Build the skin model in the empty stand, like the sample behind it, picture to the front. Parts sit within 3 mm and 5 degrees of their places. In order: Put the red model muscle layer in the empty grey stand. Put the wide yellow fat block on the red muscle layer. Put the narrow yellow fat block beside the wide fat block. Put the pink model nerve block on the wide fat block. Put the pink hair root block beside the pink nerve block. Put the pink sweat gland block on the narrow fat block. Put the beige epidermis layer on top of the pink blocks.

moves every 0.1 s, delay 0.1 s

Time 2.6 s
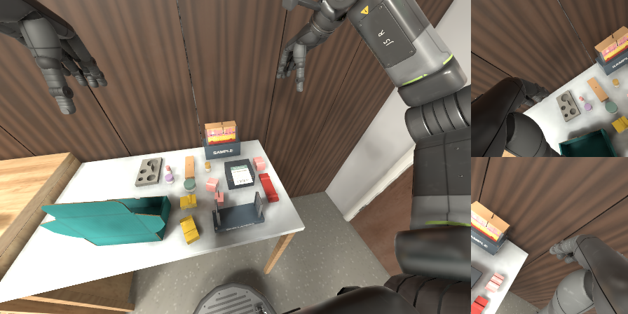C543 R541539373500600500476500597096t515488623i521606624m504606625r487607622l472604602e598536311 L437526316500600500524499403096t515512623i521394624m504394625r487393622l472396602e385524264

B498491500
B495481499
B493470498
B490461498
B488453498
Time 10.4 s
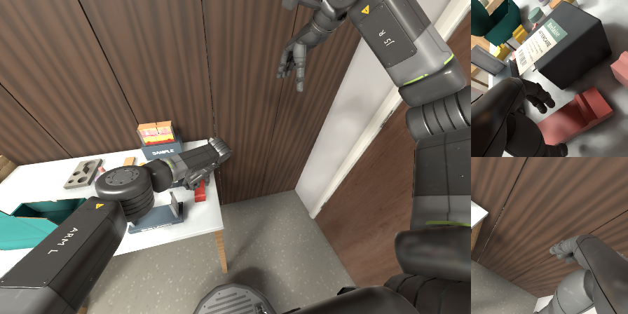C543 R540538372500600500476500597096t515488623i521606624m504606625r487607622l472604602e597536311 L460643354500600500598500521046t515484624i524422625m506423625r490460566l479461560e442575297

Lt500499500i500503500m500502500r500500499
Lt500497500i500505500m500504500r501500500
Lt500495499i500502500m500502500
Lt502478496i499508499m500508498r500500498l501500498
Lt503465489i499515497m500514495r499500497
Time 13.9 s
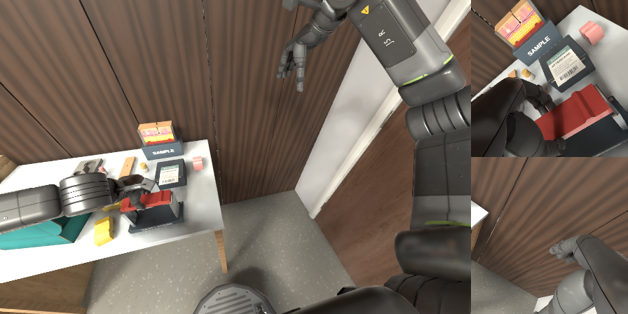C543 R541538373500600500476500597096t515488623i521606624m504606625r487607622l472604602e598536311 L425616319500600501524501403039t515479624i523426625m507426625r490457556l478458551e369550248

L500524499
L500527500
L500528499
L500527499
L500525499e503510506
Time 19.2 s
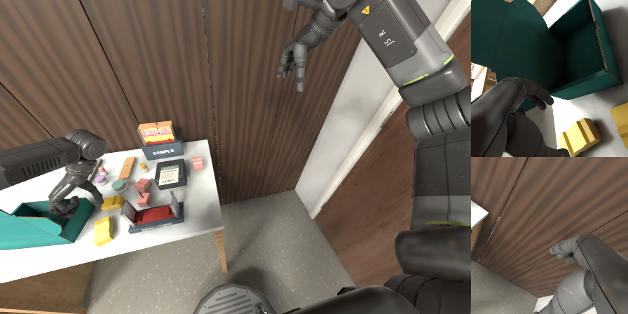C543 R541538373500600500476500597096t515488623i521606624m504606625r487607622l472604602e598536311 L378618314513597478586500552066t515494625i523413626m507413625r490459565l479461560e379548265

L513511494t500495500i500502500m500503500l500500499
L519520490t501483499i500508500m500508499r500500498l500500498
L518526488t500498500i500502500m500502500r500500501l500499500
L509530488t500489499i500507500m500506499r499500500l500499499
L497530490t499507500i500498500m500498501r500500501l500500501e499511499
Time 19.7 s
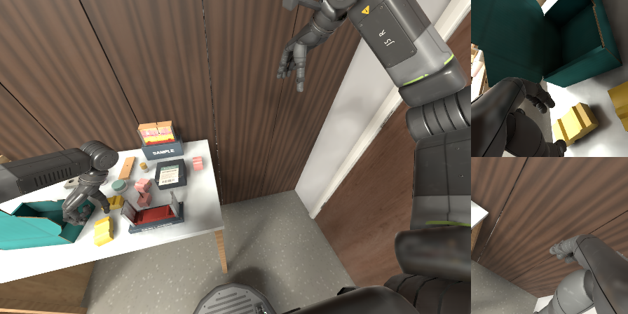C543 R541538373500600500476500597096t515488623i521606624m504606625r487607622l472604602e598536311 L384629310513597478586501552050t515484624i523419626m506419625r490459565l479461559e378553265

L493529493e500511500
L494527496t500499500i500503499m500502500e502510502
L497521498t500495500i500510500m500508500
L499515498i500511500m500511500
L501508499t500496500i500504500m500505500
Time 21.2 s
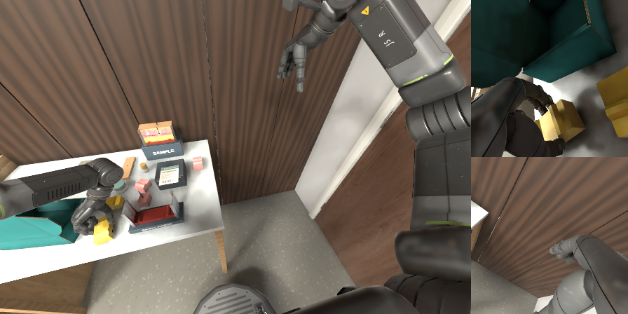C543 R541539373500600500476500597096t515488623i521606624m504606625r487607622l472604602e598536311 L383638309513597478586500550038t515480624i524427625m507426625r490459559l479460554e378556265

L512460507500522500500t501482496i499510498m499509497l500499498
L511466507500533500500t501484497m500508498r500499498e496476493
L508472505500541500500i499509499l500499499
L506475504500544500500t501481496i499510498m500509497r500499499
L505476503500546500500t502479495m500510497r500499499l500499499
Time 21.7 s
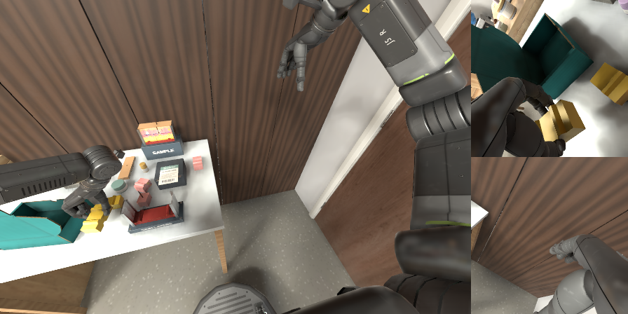C543 R541538372500600500476500597096t515488623i521606624m504606625r487607622l472604602e598536311 L387621312499597474600500495039t515481624i523427626m507427625r490458556l478459551e375545259

L505478502500545500500e487487472
L505479502500545500500i499511498e488487470
L507479502500545500500t502477495
L510481501500545500500i499512497m499511496
L512482501500545500500t502477494
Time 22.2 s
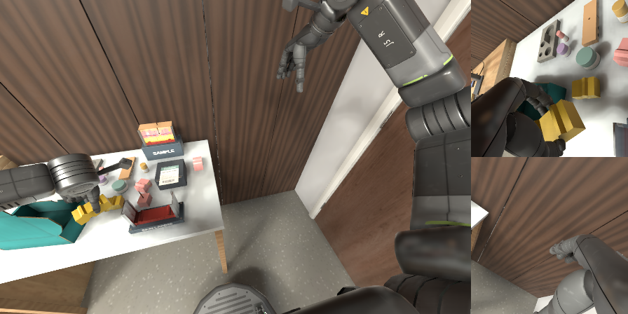C543 R541539373500600500476500597096t515488623i521606624m504606625r487607622l472604602e598536311 L389612314481597483567500425039t515480624i524427626m507427625r490457556l478458551e369541243

L513483501500545500500m499511497
L516484501500545500500e492505464
L518486501500545500500e494504467
L521488501500545499500e496505473
L524489501500546499500e497506479
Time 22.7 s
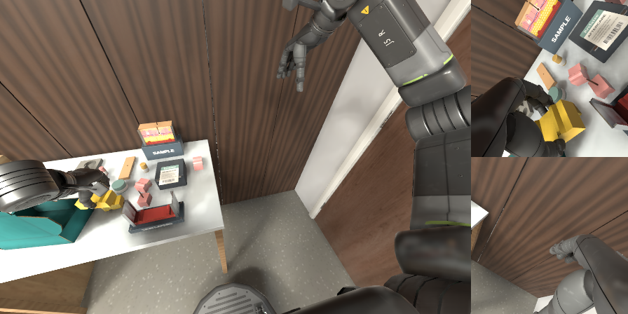C543 R541538373500600500476500597096t515488623i521606624m504606625r487607622l472604602e598536312 L397604316474597501494500400039t515480624i524427625m506427625r490457556l478458551e365543226

L526491501500545499500e498503487
L527493501500545500500e499499495
L528495501500545500500e501498506
L528496501500545499500e501500512
L526498501499545499500e501503518
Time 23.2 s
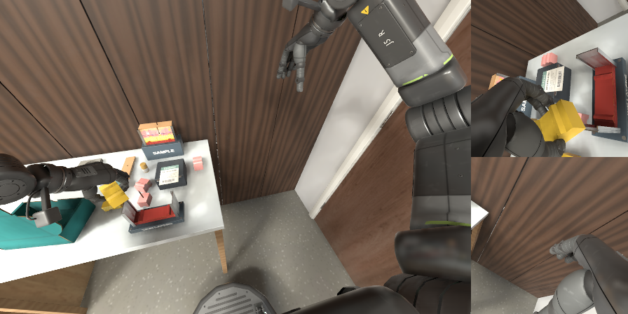C543 R541538373500600500476500597096t515488623i521606624m504606625r487607622l472604602e598536312 L411601317482596519425500433039t515480624i524427625m506427625r490457556l478458551e365543225

L524500502500545499500
L522501502500545499500
L520502502500546500500
L518503502500546500500
L516504502500546500500e514503545
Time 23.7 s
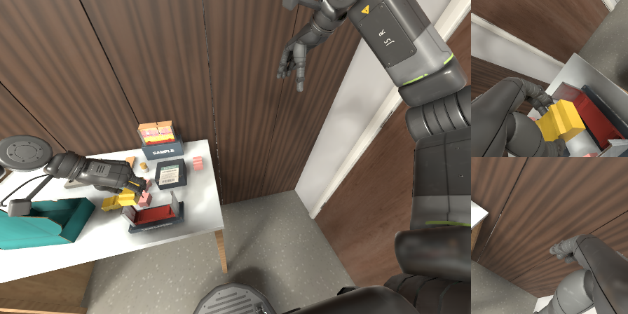C543 R541538373500600500476500597096t515488623i521606624m504606625r487607622l472604602e598536311 L421602318499597526400500498039t515480624i524427625m506427625r490457556l478458551e367545237

L514504502500546500500e517501545
L513505502500545500500e520502545
L512507502500545500500e523504545
L510507503500545500500e526502545
L509507503500544500500e529502541
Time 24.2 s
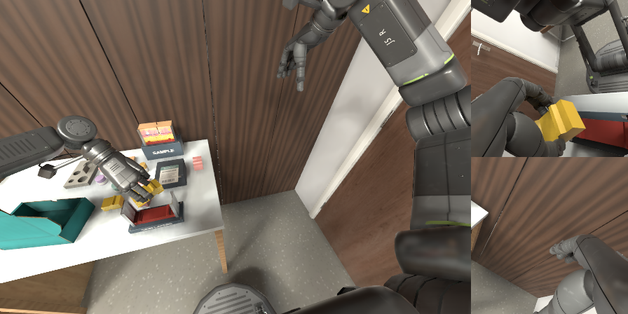C543 R541538373500600500476500597096t515488623i521606624m504606625r487607622l472604602e598536311 L429605320518597518429501570039t515480624i524427625m506427625r490457556l478458551e375547259

L508507502500540500500e527502534
L506505501500531500500
L503503500500520501500
L501501499500509501500
hold
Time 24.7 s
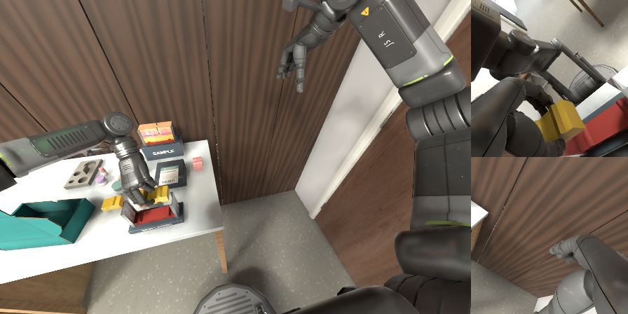C543 R541539372500600500476500597096t515488623i521606624m504606625r487607622l472604602e598536311 L432609320525597505476501597039t515480624i524427625m506427625r490457556l478458551e387549275

hold
hold
L499503499501499499500
L499507499
L499510499501499498500
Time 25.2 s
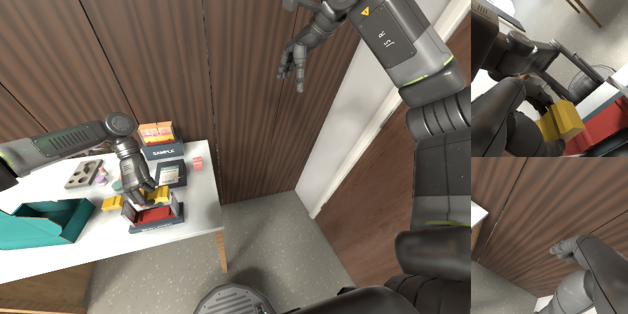C543 R541539373500600500476500597096t515488623i521606624m504606625r487607622l472604602e598536311 L432610320525597506475500597039t515480624i524427625m506427625r490457556l478458551e387549275

L499510499
L499511499
L500511499
L500516499
L500520499e502508502
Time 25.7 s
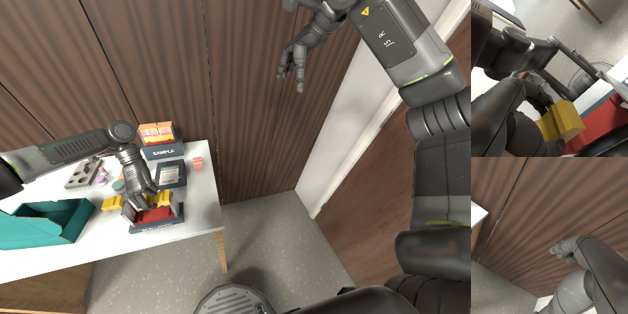C543 R541539373500600500476500597096t515488623i521606624m504606625r487607622l472604602e598536311 L432617321527596507475500597039t515480624i524427625m506427625r490457556l478458551e386553275

L500524499e503509503
L500525499e503512503
L500523499e503510502
L500519499
L501514500
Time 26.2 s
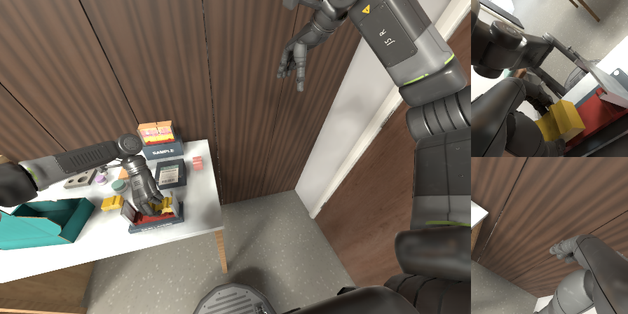C543 R541538372500600500476500597096t515488623i521606624m504606625r487607622l472604602e598536311 L432628320527596507475500597039t515480624i524427625m506427625r490457556l478458551e388557276

L501511499
L501507499
L500505499
hold
hold
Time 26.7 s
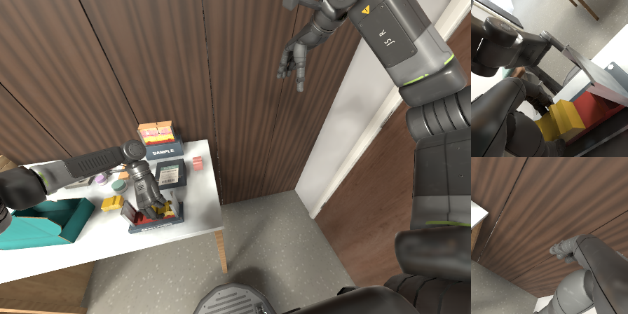C543 R541538372500600500476500597096t515488623i521606624m504606625r487607622l472604602e598536311 L432633321527596507475500597039t515480624i524427625m506427625r490457556l478458551e389560277

hold
Lt501488498i499506499m500506499
Lt500499500i500501500m500501500
Lt500501500i500499500m500499500
Lt500501500i500498500m500498500
Lt500501500i500498500m500498500
Lt500502500i500498500m500498500
hold
Lr500501502l500501501
L500496499t500504500i500495500m500495500r500501504l500501504
L500490499t500505500i500494500m500495500l501502506
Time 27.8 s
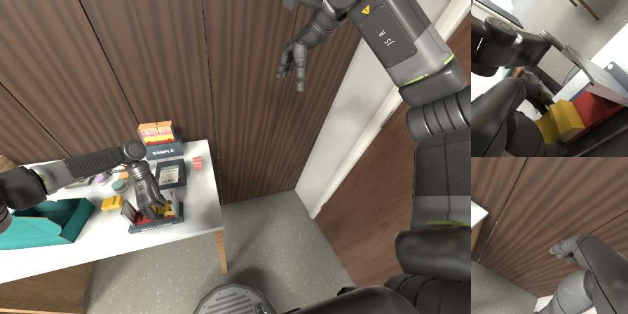C543 R541538372500600500476500597096t515488623i521606624m504606625r487607622l472604602e598536311 L432633321527596507475500597046t515484624i524423625m506423626r490458557l478459551e389560277

L500479499t500504500r500501506l501500504
L499466499i500498500l500500502
L500459499t500504500i500496500m500496500r500500503l500500502e496479496
L500455499t500505500i500495500m500494500r500500502e497478497
L500462499r500500502e498482497
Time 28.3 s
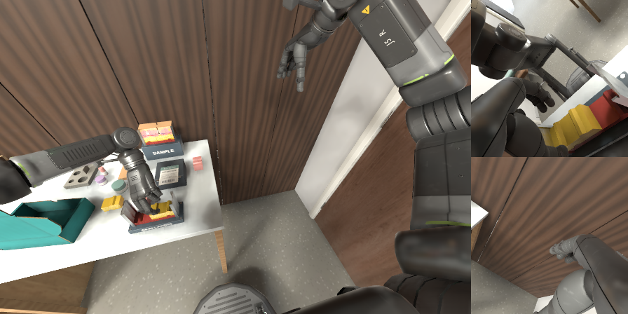C543 R541538372500600500476500597096t515488623i521606624m504606625r487607622l472604602e598536311 L432617321527596507475500597062t515491624i524415625m507415626r490459564l478460557e387552275

L500471499l500500501e499488498
L500484499r500501501e500493499
L500492499r500501501l501500501e500496499
hold
hold
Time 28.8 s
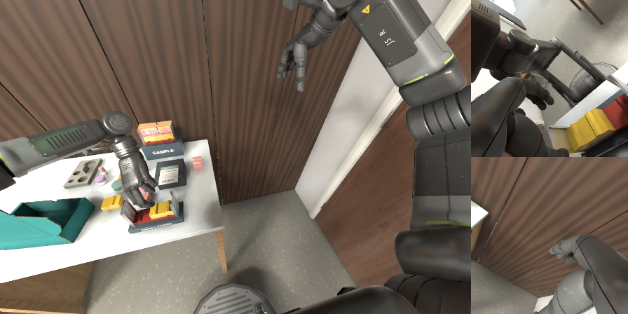C543 R541538372500600500476500597096t515488623i521606624m504606625r487607622l472604602e598536311 L432608321527596507475500597066t515494624i524413625m507413626r490460566l479460559e386548274

Ll500501501
B500501499
B500506492
B499515480
B499527465
B500538451
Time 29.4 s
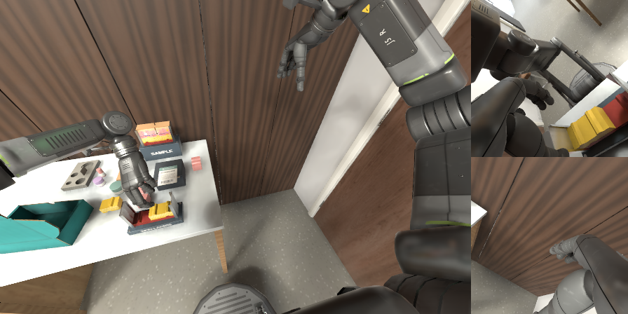C544 R540539372499600500476500597096t515488623i521606624m504606625r487607622l472604602e596536308 L431608320526596507475500597066t515494624i524413625m507413626r490460566l479461560e384548275

B500547440
B500553431
B500557426
B501557425
B501557425
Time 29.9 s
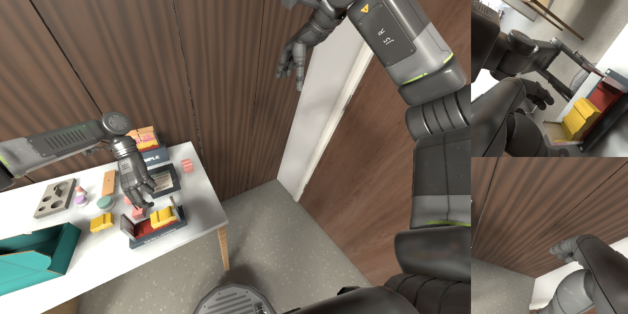C543 R540538373500600500476500597096t515488623i521606624m504606625r487607622l472604602e597536308 L432608321527596507475500597066t515494624i524413625m507413626r490460566l479461560e385548277

B501553430
B501549437
B500541447
B500530460
B499519475
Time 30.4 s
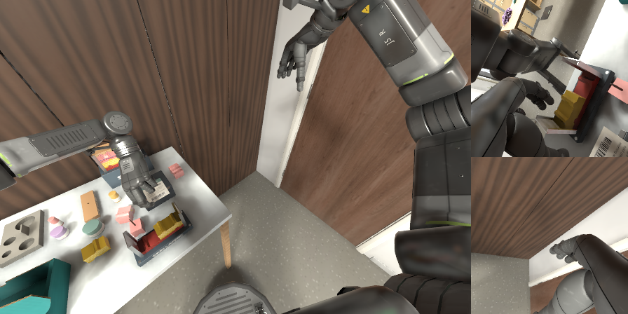C543 R541538373500600500476500597096t515488623i521606624m504606625r487607622l472604602e599536312 L432609321527596507475500597066t515494624i524413625m507413626r490460566l479461560e388548275

B500508489
hold
hold
hold
hold
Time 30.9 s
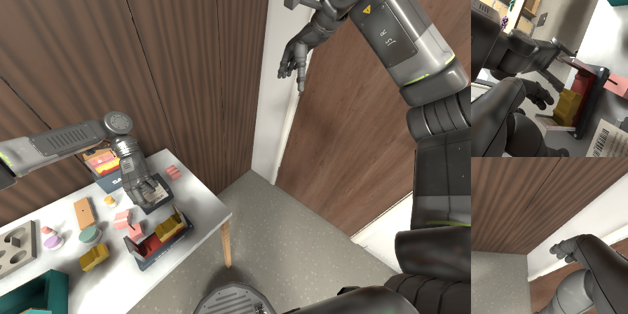C543 R541538372500600500476500597096t515488623i521606624m504606625r487607622l472604602e597536311 L432608321527596507475500597066t515494624i524413625m507413626r490460566l479461560e386548274

hold
L493500494500498500500t500495500i500505500m500505500
L486502490501496501500t501490500m500505499r500499499l500500499
L474505482501493503500t500498500i500502500m500502500r500499500l501500500
L463507474501490504500t500495500i500503500m500503500e473499465
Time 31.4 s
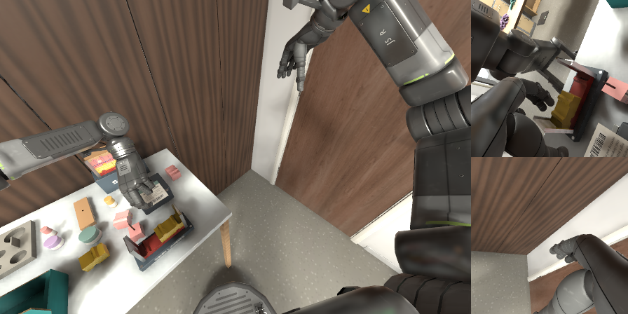C543 R541538372500600500476500597096t515488623i521606624m504606625r487607622l472604602e598536311 L428609318525596508471499596056t515487624i524417625m506417625r490460565l479461559e382549269

L454508468501487505500t500502500i500501500m500501500r500500501e470499456
L452508467501485506500t500501500e472500453
L452510465500481507500i500499500e474502450
L456510464500479508500e478503448
L459510463499477508500e481505448
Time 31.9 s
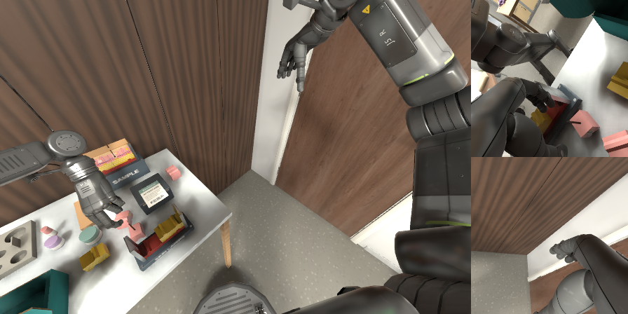C543 R541538372500600500476500597096t515488623i521606624m504606625r487607622l472604602e598536311 L405614303512598515447494585056t515489624i524418625m506418625r491460566l479461560e369549245

L465509467499479508500e487505454
L474507476499484506500e492504467
L483504484499490505500e495502479
L492501492499495503500e498500490
L498500497500498501500
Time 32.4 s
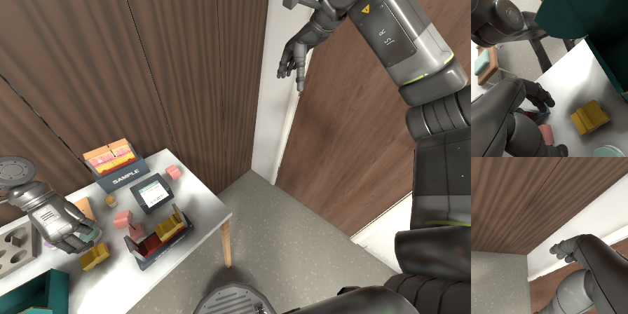C543 R541538373500600500476500597096t515488623i521606624m504606625r487607622l472604602e598536312 L391618291497599515426488567056t515489624i524418625m506418625r490460566l479461560e365551230

L501499500
hold
hold
hold
L499505496t500498500i500503500m500502500
L497513493t500494500m500503500r500500499
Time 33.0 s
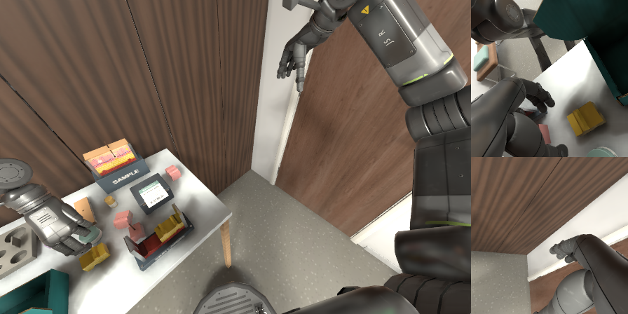C543 R541538373500600500476500597096t515488623i521606624m504606625r487607622l472604602e598536312 L390618290497599515426488566056t515489624i524418625m506418625r490460566l479461560e365551229

R501499499 L495525488t500498500i500502500m500502500r499500500
L494532485t500493500i500503500m500503500r500500499l500500499
L495533486499501500500t500501500i500501500m499500500r500500501l499500500
L497529491i500499500m500499500
L499525496500500500500i500499500m500499500
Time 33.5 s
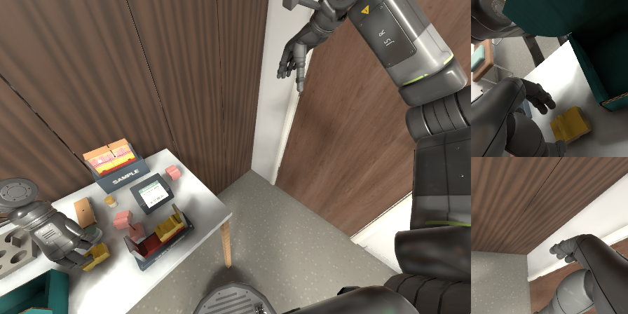C543 R541538373500600500476500597096t515488623i521606624m504606625r487607622l472604602e598536312 L388632285497599514426488567048t515484624i524421625m506421625r490460566l479461559e364555227

L500522499t500497500i500503500m500503500l501500500
L501517500t500491500i500509500m500509500
L501513500t500496500i500502500m500501500r500500499e501501507
L501506499t501485497i499506499m500506498r500500498l500500498
Lt503471492i499512497m500511496r500500497l500500497
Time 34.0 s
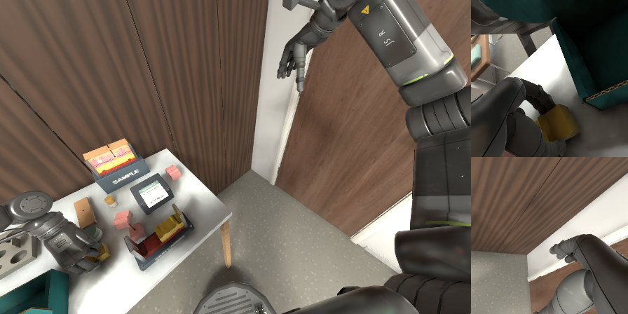C543 R541538373500600500476500597096t515488623i521606624m504606625r487607622l472604602e598536311 L387642284497599514426488566043t515482625i524425626m506424625r490460566l479461559e365557230

Lt504463487i498519495m499517494r500500497
Lt503465488r500500497l501499497
Lt503464487i498520495m499519494r500500497
Lr500500497l501499498
Lr500500497l500500498
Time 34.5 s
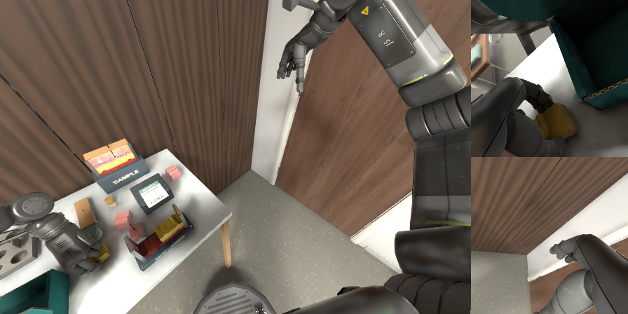C543 R541539373500600500476500597096t515488623i521606624m504606625r487607622l472604602e598536312 L387643284497599514426488566038t515479624i523425625m505425624r490460562l479460555e365557230

hold
Lr500500497l500500498
L501500500
hold
Lr499499499l500499499
hold
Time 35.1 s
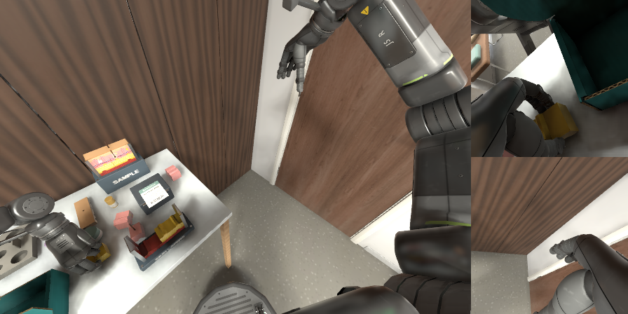C543 R541539373500600500476500597096t515488623i521606624m504606625r487607622l472604602e598536312 L388643285497599514426488566038t515479624i523425625m505426624r490459557l479459552e365557230

hold
L501492500r500499499l500499499
L502482500
L504468500
L509457500r500498499
L519451503500501500500
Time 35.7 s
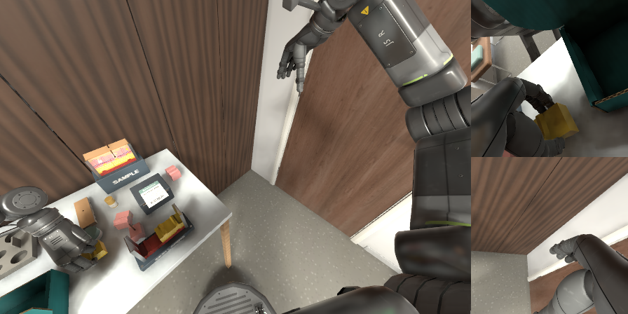C543 R541539373500600500476500597096t515488623i521606624m504606625r487607622l472604602e598536311 L389632285497599515426488566038t515479624i523425625m505425625r490458556l478458551e364555227

L528451504
Re500501500 L536454505500501500500e501486508
L542458506500501500500
L548466506500502500500
L553476505
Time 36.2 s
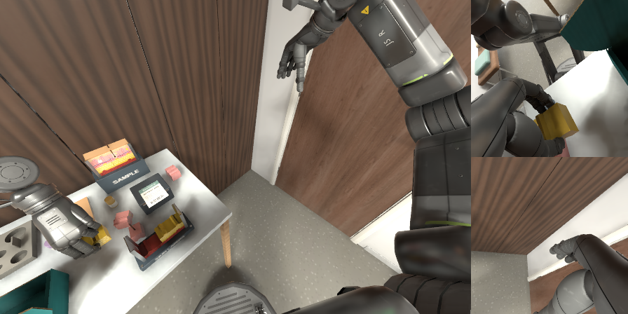C543 R541538373500600500476500597096t515488623i521606624m504606625r487607622l472604602e598536312 L407610288497599515428488568038t515478624i523425625m505425625r490457556l478458551e365549231

L555488506500502499500e508491532
L552498507499502499500e510492536
L539504506500502499500e509495529
L525505504500502499500
L512503501
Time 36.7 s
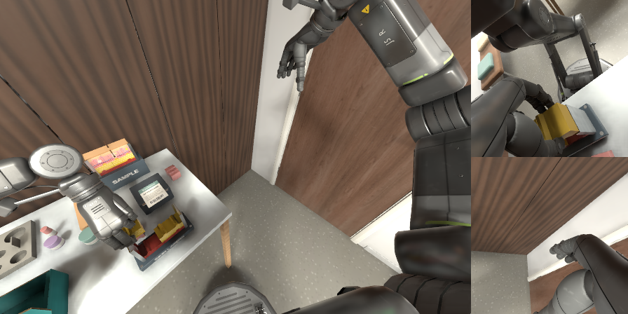C543 R541538373500600500476500597096t515488623i521606624m504606625r487607622l472604602e598536311 L429608291498599514430488570038t515478624i523425625m505425625r490457556l478458551e369545245

hold
L500499499
hold
hold
hold
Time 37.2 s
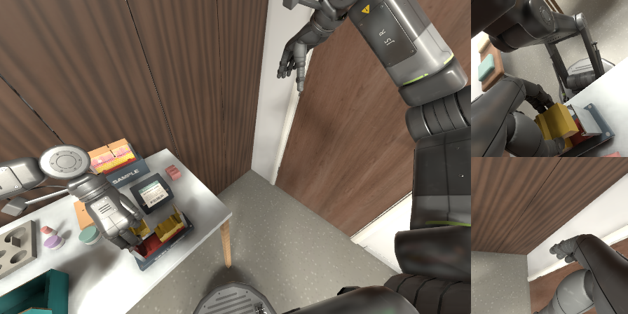C543 R541538373500600500476500597096t515488623i521606624m504606625r487607622l472604602e598536311 L430609291498599514430489571038t515478624i523425625m505425625r490457556l478458551e369545246

L500503499500500499500
L501508499
L501511499
L501512500500500499500
L500514499
L500517499
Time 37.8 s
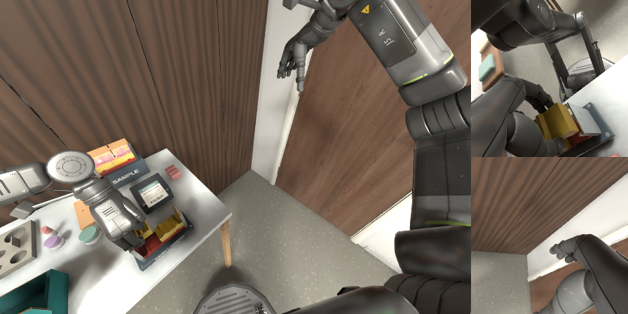C543 R541538373500600500476500597096t515488623i521606624m504606625r487607622l472604602e598536311 L430614291500599514430490571038t515478624i523425625m505425625r490457556l478458551e369548247

L500520499
L500522499
L500517498
L500512498e502501504
L500507499e501499502
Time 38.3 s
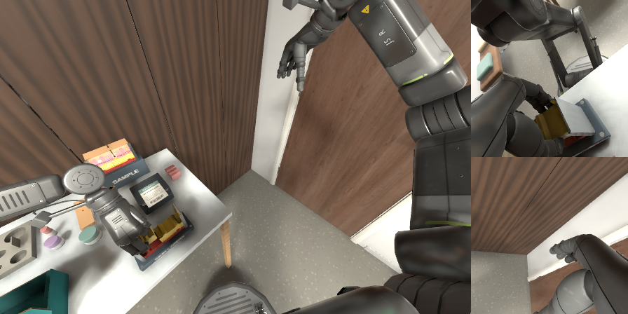C543 R541538373500600500476500597096t515488623i521606624m504606625r487607622l472604602e598536311 L430624291500599514430490571038t515478624i523425625m505425625r490457556l478458551e369551248

L500507499
L500508499
L500509499t502464487m500518495
L501511499
L501513500
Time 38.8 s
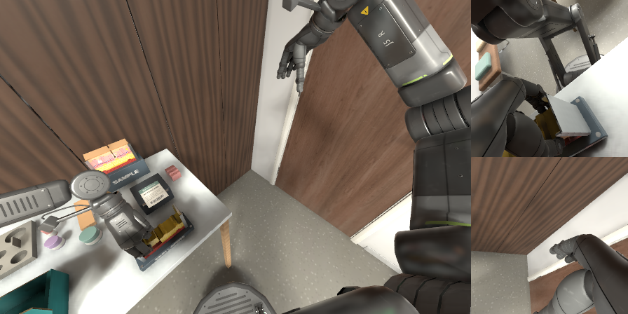C543 R541539373500600500476500597096t515488623i521606624m504606625r487607622l472604602e598536311 L430628291500599514430490571038t515478624i523425625m506425625r490457556l478458551e370553249

L501512500
L500508499
L500503499
hold
hold
